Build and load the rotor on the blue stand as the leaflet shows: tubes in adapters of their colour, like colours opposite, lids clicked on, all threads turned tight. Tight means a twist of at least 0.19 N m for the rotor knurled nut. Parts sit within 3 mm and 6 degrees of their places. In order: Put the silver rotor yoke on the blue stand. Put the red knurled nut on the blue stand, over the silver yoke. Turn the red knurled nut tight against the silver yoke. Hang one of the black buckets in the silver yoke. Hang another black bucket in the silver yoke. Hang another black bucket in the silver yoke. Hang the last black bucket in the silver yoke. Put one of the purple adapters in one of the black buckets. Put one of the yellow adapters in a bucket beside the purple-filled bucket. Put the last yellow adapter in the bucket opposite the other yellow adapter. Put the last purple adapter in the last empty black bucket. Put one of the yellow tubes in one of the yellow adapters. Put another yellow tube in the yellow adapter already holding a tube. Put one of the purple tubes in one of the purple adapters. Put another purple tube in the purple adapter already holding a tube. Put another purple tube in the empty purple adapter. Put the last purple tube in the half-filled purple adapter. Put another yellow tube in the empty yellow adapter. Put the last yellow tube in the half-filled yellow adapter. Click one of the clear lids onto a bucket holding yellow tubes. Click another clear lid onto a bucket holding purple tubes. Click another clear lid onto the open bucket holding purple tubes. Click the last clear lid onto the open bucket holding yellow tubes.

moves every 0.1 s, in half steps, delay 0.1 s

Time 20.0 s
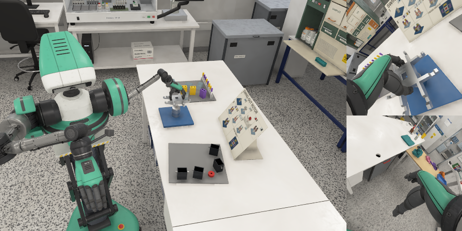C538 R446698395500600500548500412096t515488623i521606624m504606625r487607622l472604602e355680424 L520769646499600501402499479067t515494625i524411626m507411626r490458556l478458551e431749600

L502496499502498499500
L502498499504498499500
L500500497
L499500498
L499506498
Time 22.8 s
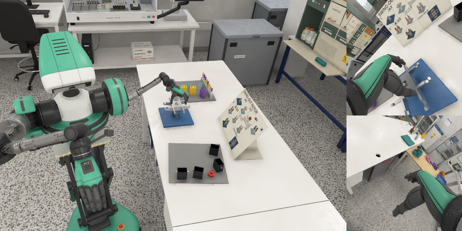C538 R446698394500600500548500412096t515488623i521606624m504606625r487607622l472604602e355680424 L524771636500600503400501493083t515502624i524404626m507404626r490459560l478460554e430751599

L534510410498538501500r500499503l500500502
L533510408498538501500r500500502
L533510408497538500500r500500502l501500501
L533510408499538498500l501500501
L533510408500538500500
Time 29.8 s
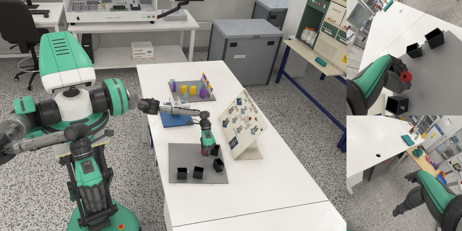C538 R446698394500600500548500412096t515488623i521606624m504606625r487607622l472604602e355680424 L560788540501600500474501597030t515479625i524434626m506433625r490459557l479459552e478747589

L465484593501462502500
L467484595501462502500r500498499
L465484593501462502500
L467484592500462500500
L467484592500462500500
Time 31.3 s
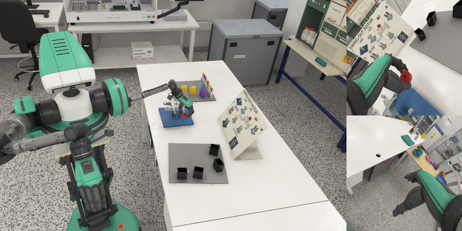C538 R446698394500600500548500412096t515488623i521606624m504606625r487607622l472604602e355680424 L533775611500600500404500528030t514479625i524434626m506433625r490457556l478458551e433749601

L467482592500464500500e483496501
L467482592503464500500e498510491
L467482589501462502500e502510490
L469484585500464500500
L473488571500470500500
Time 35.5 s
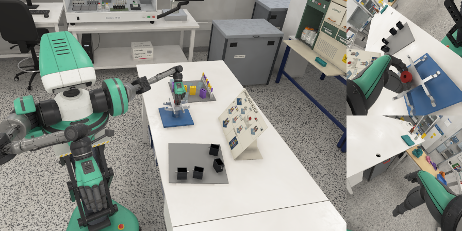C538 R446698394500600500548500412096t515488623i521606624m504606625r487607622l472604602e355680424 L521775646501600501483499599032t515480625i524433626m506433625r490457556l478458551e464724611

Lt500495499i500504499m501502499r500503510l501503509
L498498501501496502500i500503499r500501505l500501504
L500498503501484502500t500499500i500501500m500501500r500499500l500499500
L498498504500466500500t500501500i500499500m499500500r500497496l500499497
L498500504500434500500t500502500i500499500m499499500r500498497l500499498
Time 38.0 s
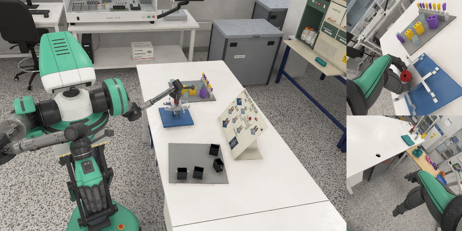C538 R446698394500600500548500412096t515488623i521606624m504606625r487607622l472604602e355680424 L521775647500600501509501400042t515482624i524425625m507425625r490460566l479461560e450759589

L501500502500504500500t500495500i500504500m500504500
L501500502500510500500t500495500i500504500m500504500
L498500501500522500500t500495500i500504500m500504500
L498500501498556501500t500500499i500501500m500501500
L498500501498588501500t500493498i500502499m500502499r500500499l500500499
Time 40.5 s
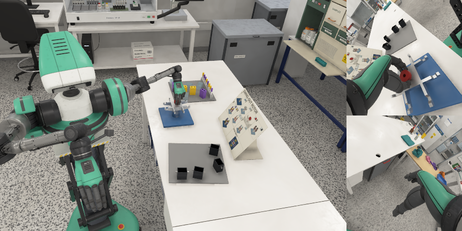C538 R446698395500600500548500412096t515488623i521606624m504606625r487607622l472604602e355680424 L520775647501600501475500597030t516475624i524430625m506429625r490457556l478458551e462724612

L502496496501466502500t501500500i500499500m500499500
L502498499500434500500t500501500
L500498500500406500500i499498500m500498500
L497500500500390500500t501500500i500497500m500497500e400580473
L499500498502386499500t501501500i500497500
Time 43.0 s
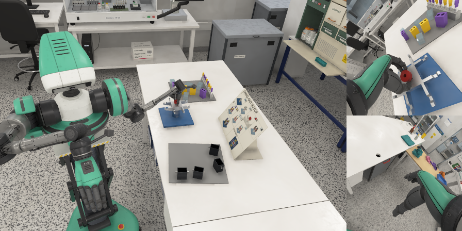C538 R446698394500600500548500412096t515488623i521606624m504606625r487607622l472604602e355680424 L521775647499600501521501402037t515479624i524427625m507427625r490460566l478461560e455760588

L498500501500522500500t500501500i500501500m500501500
L498500501500554500500t500493499i500502500m500503499r500500499l501500499
L500500500499590498500t501486497i499505499m500506498r500500497l501500497
L497500500499608498500t501480495i499508498m499509497e413496517
L496500501499612498500r500500497l501500497
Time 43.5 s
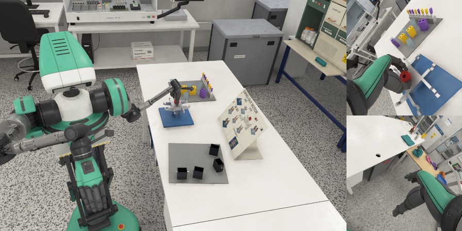C538 R446698394500600500548500412096t515488623i521606624m504606625r487607622l472604602e355680424 L521775647499600500483500401031t516477624i524431625m506430625r490460565l479461559e446761588

L497500503499614498500t499481495i499508498m500510497r500500497l501499497
L497498503499614498500r500500497
L498498504499612498500r500500497l500500498
L498498504499612498500t498481495r500500497l500500498
L498498504497614497500e520456543
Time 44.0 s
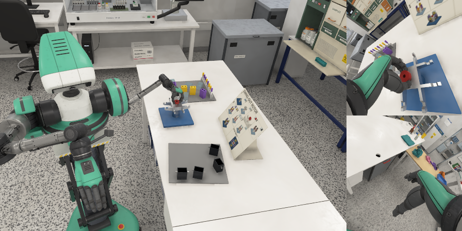C538 R446698394500600500548500412096t515488623i521606624m504606625r487607622l472604602e355680424 L521775646498600501408498460030t517476624i524431625m506431625r491460560l479460554e432754596

L498498504497614497500
L500498503499614498500r499499498l500499499
L500498503499612498500
L500498503499612498500
L501496502499610498500t497481495r500499499l500499499
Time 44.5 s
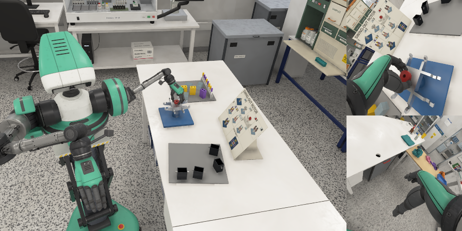C538 R446698394500600500548500412096t515488623i521606624m504606625r487607622l472604602e355680424 L520775646499600501417499555030t517476624i524431625m507430625r490460557l479459552e442740608

L501496502500590500500
L503496500498562501500
L502496499498534501500t497482495r500498499
hold
hold
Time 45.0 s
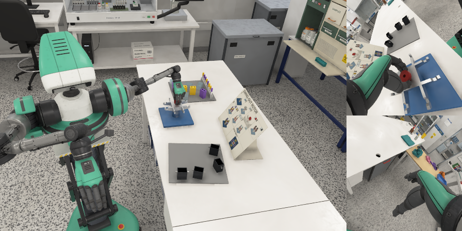C538 R446698394500600500548500412096t515488623i521606624m504606625r487607622l472604602e355680424 L520775647500600500469500595030t516475624i524431625m507430625r490458556l478458551e460726612

hold
L504496499502484499500t498491498i500504499m500505498
L507496499502464499500t501500500i500500501m500501500
L507496499502434499500t500501500i500499500m500499500
L504498499500408500500t500501500i499498500m500499500
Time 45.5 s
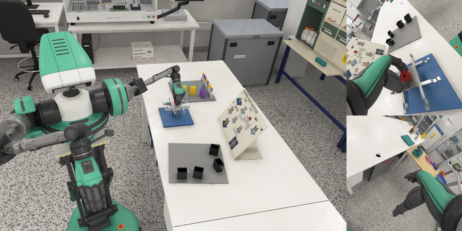C538 R446698394500600500548500412096t515488623i521606624m504606625r487607622l472604602e355680424 L521775647500600501455499589032t516477624i524430625m507429625r490457556l478458551e453731611

L500500500500392500500t500501500i500498500m500497500
L499500498500390500500t501501500i500497500m500497500e417574459
L499500498500390497500t501502500i500498500m500497500
L500500497500388497500
L500502497500390500500
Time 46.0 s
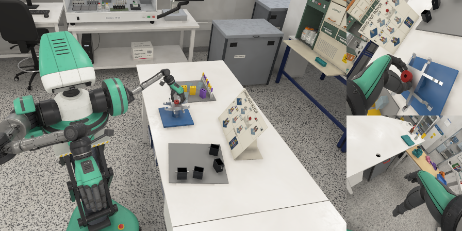C538 R446698395500600500548500412096t515488623i521606624m504606625r487607622l472604602e355680424 L521775647499600502403499525038t516480625i524427625m507426625r490457556l478458551e436745604

L502502499500390500500r500502502l500501501e480544457
L501502502502390499500t499500500i500499500r500501504l500501503
L501500502502390499500r500503505l500501503
L500500500501390502500i500499500r500501506l501502506
L500500500501390502500l500500503
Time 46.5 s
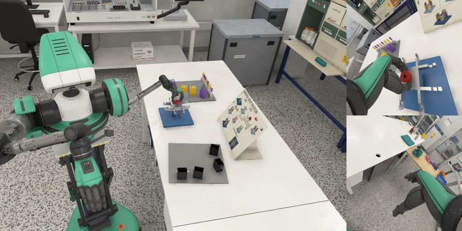C538 R446698394500600500548500412096t515488623i521606624m504606625r487607622l472604602e355680424 L521775647500600501425501434040t515481624i524426625m507425625r490459560l478460554e432756594

L500500500501388502500r500499503l500500503
L500500500500392503500r500500502l500500502
L502500499500412503500r500500502
L502500499501438504500
L499500498501468504500l501500501
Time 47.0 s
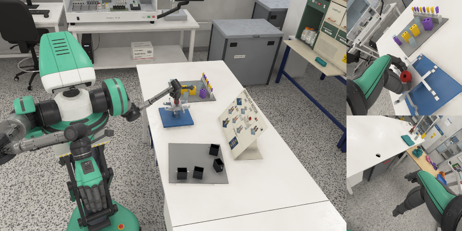C538 R446698394500600500548500412096t515488623i521606624m504606625r487607622l472604602e355680424 L521775647501600501512501401040t515481624i524426625m507425625r490460565l478461559e452759589

hold
hold
L500500500500500500500
hold
hold
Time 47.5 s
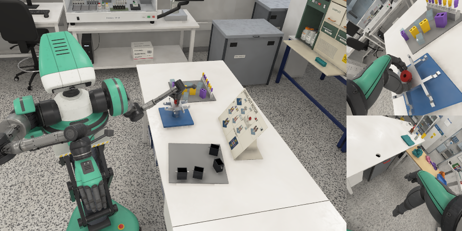C538 R446698394500600500548500412096t515488623i521606624m504606625r487607622l472604602e355680424 L521775647500600501521501402040t515481624i524426625m507425625r490460566l479461559e454759589

hold
hold
L498498501498502501500t500495500i500505500m499506500
L498498501498504501500
L498498501498510501500t500495500i500505500m500506500
L500500500500522500500t500496499i500501500m500501499
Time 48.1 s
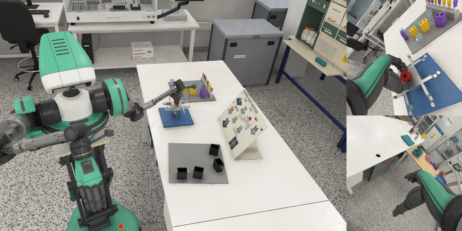C538 R446698394500600500548500412096t515488623i521606624m504606625r487607622l472604602e355680424 L521775647499600500520501402034t515478625i524429625m506429626r490460566l479461559e454759589

L500500500499558498500t500489497i499504499m500504498r500500498l500500498
L498502501499592498500t501481495i499507498m500507497r500500497
L498500501499612498500t501481495i499508498m500509497l500500497e410494517
L498498501499616498500t501480495i499508498m500510497r500500497
L500500503499616498500t500481495r500500497l501499498
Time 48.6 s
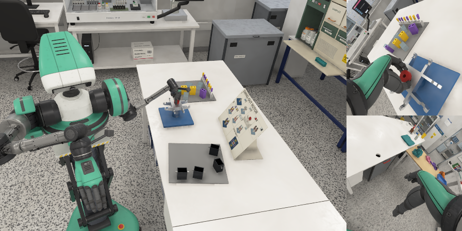C538 R446698394500600500548500412096t515488623i521606624m504606625r487607622l472604602e355680424 L521775647499600500463500407030t516476624i524431625m506430625r490460563l479461557e441759591

L500500503500616497500l501499498
L498498501500616497500i499508498r500500497l500499498
L498498501497616497500
L500498503497618497500t499481495m500509497r500499497l500500498e527452545
L500498503497618497500
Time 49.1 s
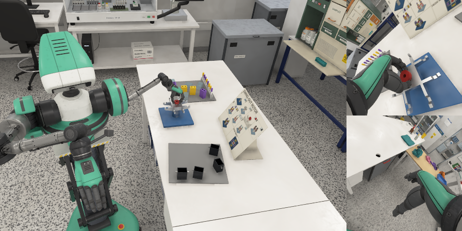C538 R446698394500600500548500412096t515488623i521606624m504606625r487607622l472604602e355680424 L521775647498600501401499483030t516476624i524431625m506431625r490460559l479459554e431750600

L501498502499616498500l500499498
L501498502499616498500r499499498
L500498500499618498500
L500496500499614498500
L502496499500590500500
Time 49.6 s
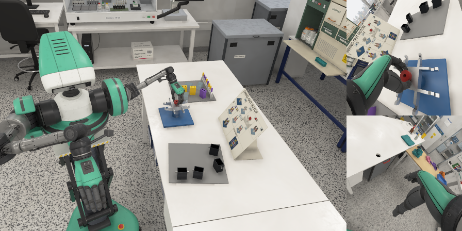C538 R446698394500600500548500412096t515488623i521606624m504606625r487607622l472604602e355680424 L520775647500600501435499576030t516476624i524431625m506431625r490458556l478459552e448734611

L502496499498562501500
L500496497498534501500
Lt498482495r500499500l500500499
hold
hold
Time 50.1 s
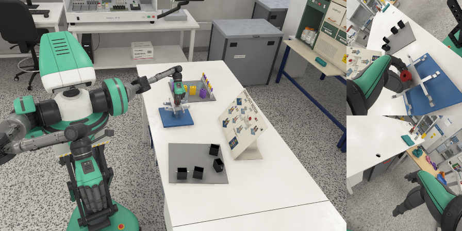C538 R446698395500600500548500412096t515488623i521606624m504606625r487607622l472604602e355680424 L520775647501600500478500598030t516476624i524431625m506431625r490458556l478458551e463723612

L502496499501486502500t498486497i499506499m500507498
L502496499503466500500t499495499i500502499m500502499
L502496499502434499500t501500500i500499500m500499500
L502498499502408499500t501501500i500499500m500499500
L502500499500394500500t501501500i499498500m500498500
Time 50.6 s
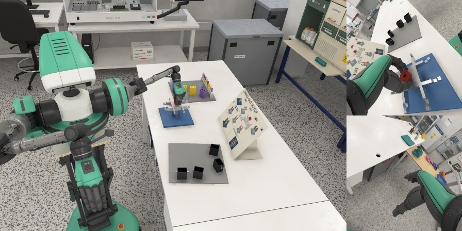C538 R446698394500600500548500412096t515488623i521606624m504606625r487607622l472604602e355680424 L521775647500600502456498590032t515477624i524430625m506430625r490457556l478458551e455729612

L499500498499390498500t501501500i500498500m500497500e410576466
L499500498500390497500t501502500i500497500m500497500
L500500500502390499500i500498500e447574445
L502502499500392500500i500499500r500501500l500500501e467568441
L500502500500390500500t499501500r500500503l500501503
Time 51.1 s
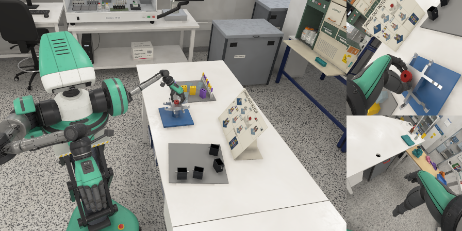C538 R446698394500600500548500412096t515488623i521606624m504606625r487607622l472604602e355680424 L521775647499600502401499516038t516480624i524427625m506426625r490457556l478458551e434747603

L500502500502390499500i500499500r500500504e490544454
L500502500503392500500m500499500r500501503l501502505
L501500502501392502500r500503504l501500503
L501500502501390502500r500502504l500500503
L501500502501390502500r500501503l500500503
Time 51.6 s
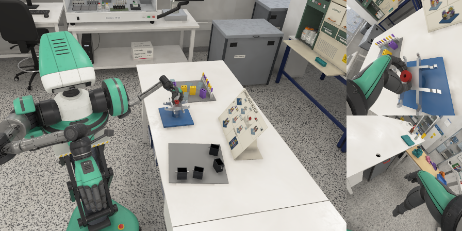C538 R446698394500600500548500412096t515488623i521606624m504606625r487607622l472604602e355680424 L521775647500600500430500428040t515481624i524426625m506425625r490459561l478460556e434758592

L500502500503394503500r500500502l500500502
L500500500503414503500r500500502
L500500500503438503500r500500502l501500501
L499500498500468503500
hold
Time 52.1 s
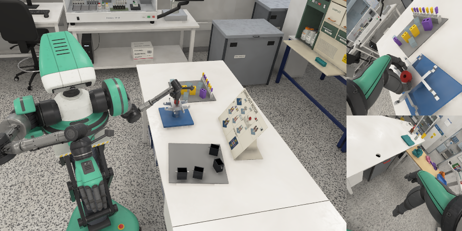C538 R446698394500600500548500412096t515488623i521606624m504606625r487607622l472604602e355680424 L521775647500600501504501400040t515481624i524425625m506425625r490460565l478460558e450761587

Ll500501501
hold
Lt500497500i500502500m500503500
L501500502t500495500i500504500m500505500
L500502503500504500500
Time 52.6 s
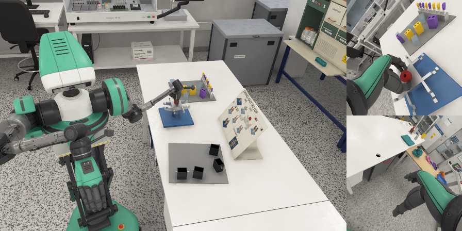C538 R446698394500600500548500412096t515488623i521606624m504606625r487607622l472604602e355680424 L521775647499600501509501400038t515480624i524426625m506427625r490460566l478461560e452760587

L500502503500510500500t499499500i500504500m500505500
L498500501500522500500t500497499i499500500m500501499
L498500501498556501500t500489498i499503500m500504499r500499499l501500498
L500500500498592501500t501481496i499506499m500506498r500500497
L498500501499610498500t500484497l501500497
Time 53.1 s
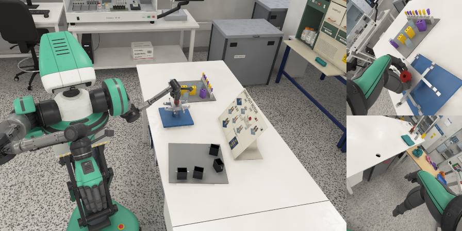C538 R446698394500600500548500412096t515488623i521606624m504606625r487607622l472604602e355680424 L521775647498600501481500402032t516477624i523430625m506430625r490460565l479461559e448761588

L498500501499614498500t500483496m500507498r500500497
L498500501499614498500t500482495i500507498m500508497r500500497l501500497
L500500503499614498500t500481495r500500497
L500498503497614497500t499482495r500500497l500500498
L500498503497614497500r500499497l500500498
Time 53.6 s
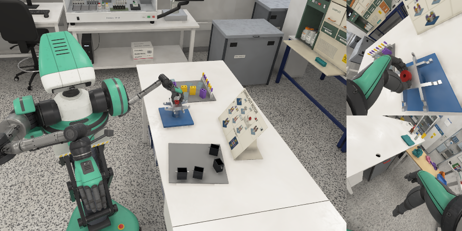C538 R446698394500600500548500412096t515488623i521606624m504606625r487607622l472604602e355680424 L520775647498600501407499463030t517476624i524431625m506431625r490460560l479461555e433755595

L501498502497616497500
L501498502499616498500r500499498l500499498
L501498502499616498500
L500498500499614498500
L502496499499614498500t498483495r499499499l500499499
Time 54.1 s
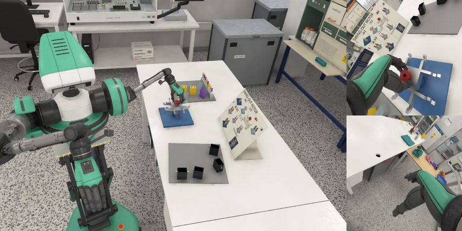C538 R446698394500600500548500412096t515488623i521606624m504606625r487607622l472604602e355680424 L520776647500600502426499567030t517475624i524430625m506430625r490459557l479460552e445737609

L502496499498610501500
L502496499498590501500
L500494497498564501500t498483495i498508498r500498499l500499499
L500494497500534500500
hold
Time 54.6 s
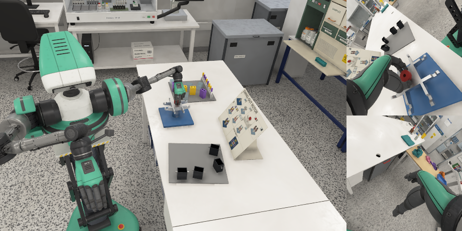C538 R446698395500600500548500412096t515488623i521606624m504606625r487607622l472604602e355680424 L520776647500600501483499599030t517475624i524430625m506430625r490458556l478459551e464723611

hold
L500496497500486500500t498487497i499506499m501507498
L502496496500466500500t499496499i500502499m500502499
L502496496500434500500t501500500i500499500m500499500
L502496499500406500500t501501500i500498500m499499500
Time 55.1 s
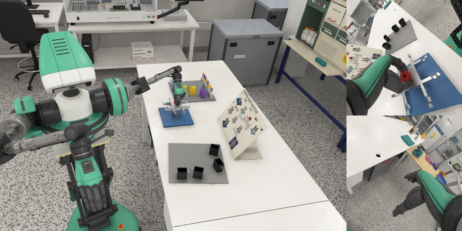C538 R446698395500600500548500412096t515488623i521606624m504606625r487607622l472604602e355680424 L520776647500600501469499595032t516477624i523430625m506430625r490457556l478458551e462725612

L500498500500392500500t501500499i500497500m500497500e400582479
L499500498500388500500t501501500i500497500m500497500
L499502498500388500500t501501500
L499502498502388499500e429564452
L500502500502390499500t500501500m500499500r500501502l500501501
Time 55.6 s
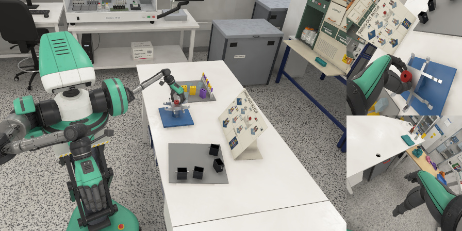C538 R446698394500600500548500412096t515488623i521606624m504606625r487607622l472604602e355680424 L521775647499600501405498530038t516480624i523427625m506427625r490457556l478458551e439743606

L501502502502390499500t499501500r500504504l501503503
L501502502502390499500r500502506l501502505e483544457
L500502500502388499500t499501500i500499500
L500502500500388500500m501499500r500500503l500500502
L500500500501388502500r500500502l500500502
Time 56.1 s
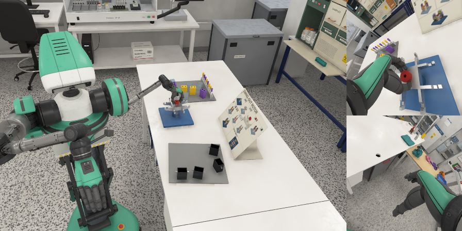C538 R446698394500600500548500412096t515488623i521606624m504606625r487607622l472604602e355680424 L521775647500600501422500437039t516481624i523426625m506426625r490459562l479461556e431755595

L501500502501388502500r500500502
L501500502501392502500r500500502
L500502500500414503500r500500502l501500502
L500502500501438504500r500500502
L500500500501466504500
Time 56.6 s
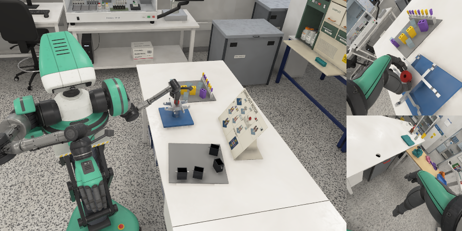C538 R446698394500600500548500412096t515488623i521606624m504606625r487607622l472604602e355680424 L521775647501600500498500400040t516481624i523426625m507425625r490460565l479461558e446760589

Ll500500501
hold
hold
L499502498498502501500t499498500i500501500m500502500
L499502498498506501500t499495500i500503500m500504500
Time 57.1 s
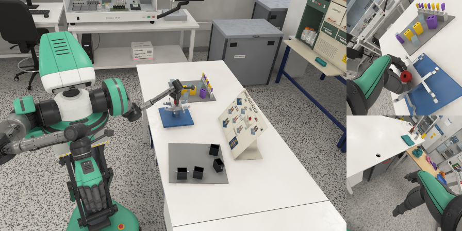C538 R446698394500600500548500412096t515488623i521606624m504606625r487607622l472604602e355680424 L521775647500600501508501400040t516481624i523426625m507425625r490459566l479461559e450759589

L500502500500512500500
L500500500500522500500t500496500i500503500m500504500
L498500501500554500500t500501500i500503500m500504500
L498500501500590500500i500503500m500499500
L498500501499608498500t500497499i500499500m500501500e420488519
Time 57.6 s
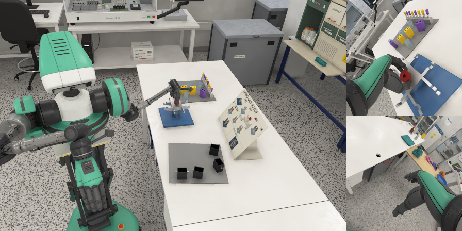C538 R446698394500600500548500412096t515488623i521606624m504606625r487607622l472604602e355680424 L521776647499600501479500402034t515479624i523429625m507430625r490459566l479461559e446760589

L500498500499612498500t501488498i500503500m500504499r500500498l500500499
L499498498499612498500t501481496i499506499m499508498r500500497l501500497
L498498501499612498500t500479495i499508498m499509497
L500498503497612497500t500480495i499509498m500510497r500500497l501499497
L500498503497612497500i499510498r500500497l501500498e514456543
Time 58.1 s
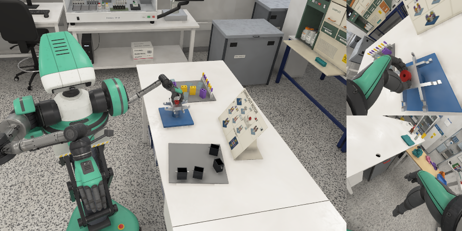C538 R446698394500600500548500412096t515488623i521606624m504606625r487607622l472604602e355680424 L520776646498600501407499463030t517476624i523430625m506430625r490460563l479461557e431754596

L501496502497612497500t499480495i499509498l500500498
L501496502499614498500r500500497l500500498
L500496500499614498500
L502496499499612498500t498481495r500499497l500499498
L502496499497612500500
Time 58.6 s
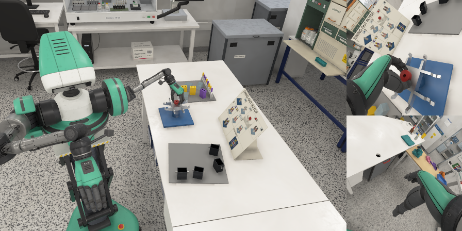C538 R446698394500600500548500412096t515488623i521606624m504606625r487607622l472604602e355680424 L520776647500600502424499565030t517476624i523430625m506430625r490459559l479460553e444737610

L502496499497610500500t498482495i499508498m500509497r500499498l500499498
L502494499499588498500t498483495
L500494497500562500500r499499499l500499499
L500494497500534500500t498484496m500508497
Lt498483495m500509497r500499499
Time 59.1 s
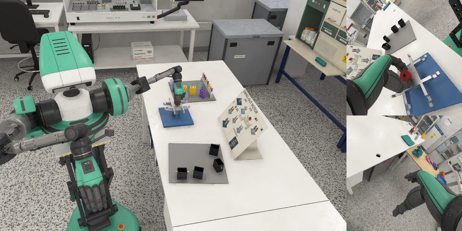C538 R446698395500600500548500412096t515488623i521606624m504606625r487607622l472604602e355680424 L520776647500600501479499598031t516476624i524430625m506430625r490458557l478459551e462724612

hold
hold
L500494497500486503500t499486497i499506499m500507498
L502492496500466503500t500495499i500502499m500502499
L503494497500434500500t500501500i500499500m500499500
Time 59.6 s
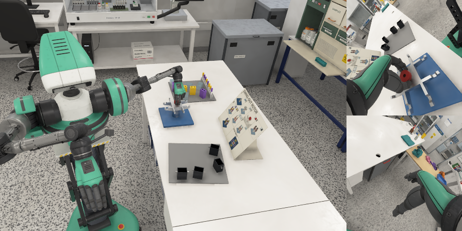C538 R446698395500600500548500412096t515488623i521606624m504606625r487607622l472604602e355680424 L520776647499600501475499597031t516477624i524430625m507430625r490458556l478459551e463723611

L502496499502406499500i500498500
L497498500502392499500t501500499i500497500m500497500
L497500500502388499500t501501500i500497500m500497500e402580466
L499502498500388500500t501502500m500496500
L502502499500388500500e444576445
